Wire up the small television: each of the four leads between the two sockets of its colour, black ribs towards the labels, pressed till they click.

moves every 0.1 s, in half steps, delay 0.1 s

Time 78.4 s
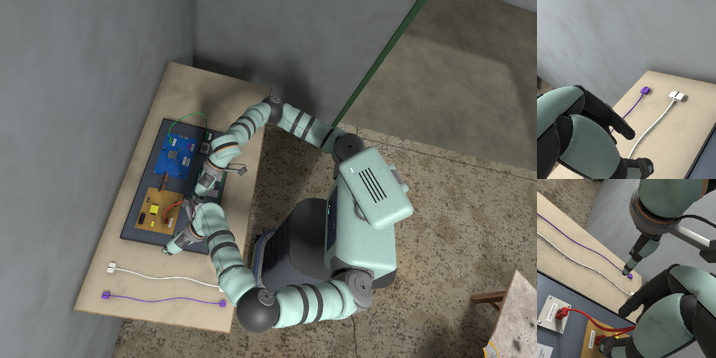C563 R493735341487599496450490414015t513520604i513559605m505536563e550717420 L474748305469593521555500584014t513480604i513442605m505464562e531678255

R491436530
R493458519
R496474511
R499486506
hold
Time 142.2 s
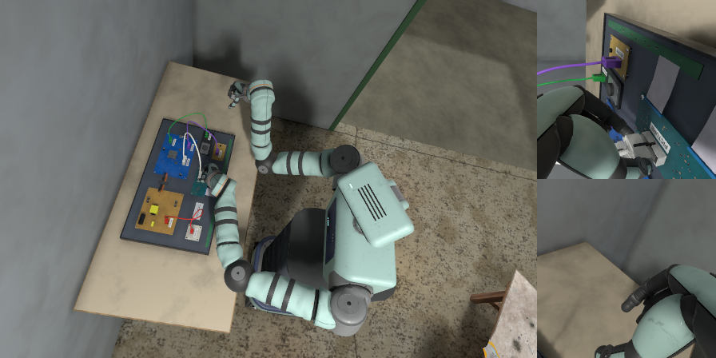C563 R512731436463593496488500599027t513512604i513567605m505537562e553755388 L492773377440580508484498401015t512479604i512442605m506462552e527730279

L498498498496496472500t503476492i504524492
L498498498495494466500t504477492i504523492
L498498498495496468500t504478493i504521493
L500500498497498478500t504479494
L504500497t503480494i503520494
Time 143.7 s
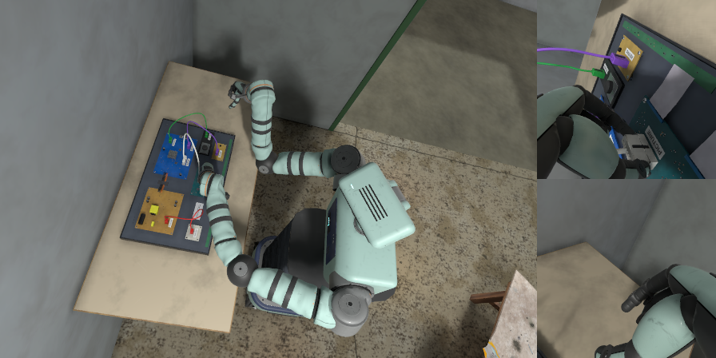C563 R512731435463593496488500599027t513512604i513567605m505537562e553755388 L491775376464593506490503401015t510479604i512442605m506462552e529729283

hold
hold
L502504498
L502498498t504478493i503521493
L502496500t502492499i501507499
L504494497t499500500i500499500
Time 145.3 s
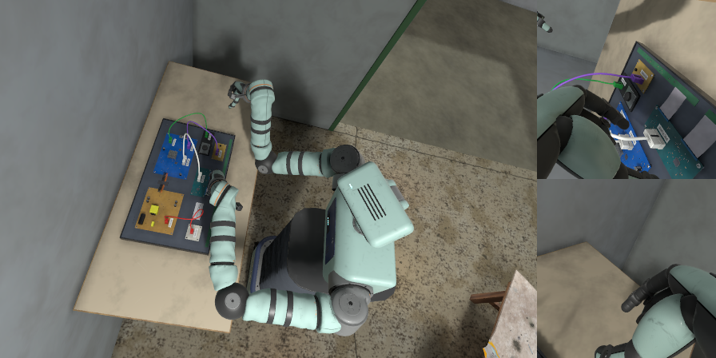C563 R512731436463593496488500599027t513512604i513567605m505537562e553755388 L501754358464593507490503401036t512494605i512427605m506464560e521717260

L501472465i501500500m500500501
L498482478
L498490488
hold
hold
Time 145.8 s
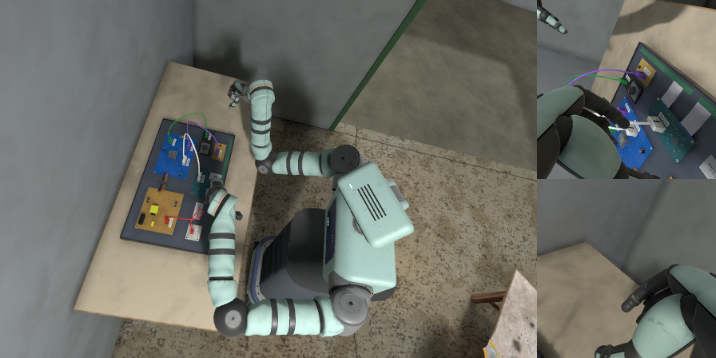C563 R512731436463593496488500599027t513512604i513567605m505537562e553755388 L500747350465593506490503401037t512495605i513427605m506464562e521713252

hold
hold
L502498500
hold
L502498500
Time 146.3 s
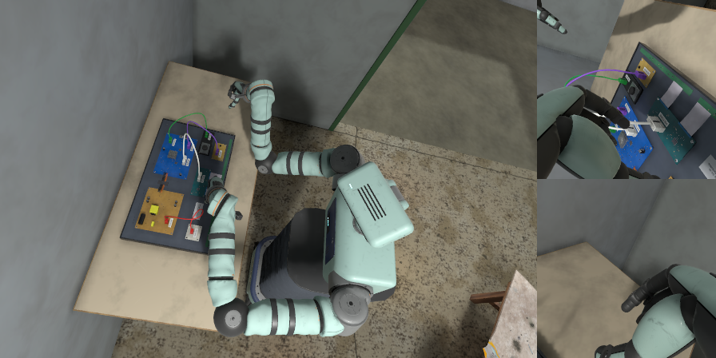C563 R512731436463593496488500599027t513512604i513567605m505537562e553755388 L500747350465593506490503401037t513495605i513427605m506464562e521713252

hold
hold
hold
hold
hold
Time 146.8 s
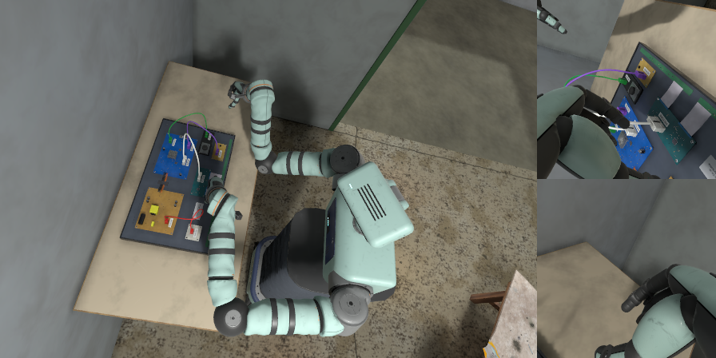C563 R512731436463593496488500599027t513512604i513567605m505537562e553755388 L500747350465593506490502401037t513495605i513427605m506464562e521713253

done
